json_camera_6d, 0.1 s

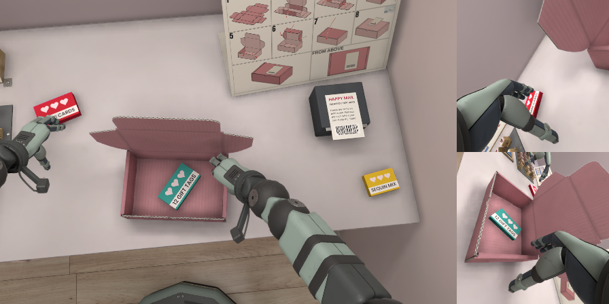R 2 67 888, 6 21 98, -73 -65 19, 77, tips 12 -6 104, 18 81 107, 3 85 105, -11 85 102. L -394 -15 910, 4 21 98, -22 96 -19, 81, tips 13 10 103, 18 -86 105, 3 -88 105, -11 -89 102. Base. Camera 1785, 1 -26 -97
{"right": {"position": [0.002, 0.067, 0.888], "rotation": [-0.676, 0.728, -0.115, -0.735, -0.652, 0.190], "gripper": 0.077, "thumb": [0.012, -0.006, 0.104], "index": [0.018, 0.081, 0.107], "middle": [0.003, 0.085, 0.105], "ring": [-0.011, 0.085, 0.102]}, "left": {"position": [-0.394, -0.015, 0.910], "rotation": [0.974, 0.210, -0.080, -0.222, 0.956, -0.194], "gripper": 0.081, "thumb": [0.013, 0.010, 0.103], "index": [0.018, -0.086, 0.105], "middle": [0.003, -0.088, 0.105], "ring": [-0.011, -0.089, 0.102]}, "base": [0.000, 0.000, 0.000]}

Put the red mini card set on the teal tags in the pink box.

{"right": {"position": [0.053, 0.065, 0.888], "rotation": [-0.733, 0.678, -0.057, -0.672, -0.709, 0.213], "gripper": 0.077, "thumb": [0.012, -0.007, 0.105], "index": [0.018, 0.085, 0.106], "middle": [0.003, 0.086, 0.105], "ring": [-0.010, 0.085, 0.102]}, "left": {"position": [-0.403, -0.040, 0.920], "rotation": [0.998, 0.062, -0.033, -0.067, 0.975, -0.210], "gripper": 0.080, "thumb": [0.013, 0.010, 0.103], "index": [0.018, -0.088, 0.104], "middle": [0.003, -0.089, 0.105], "ring": [-0.011, -0.089, 0.102]}, "base": [0.000, 0.000, 0.000]}
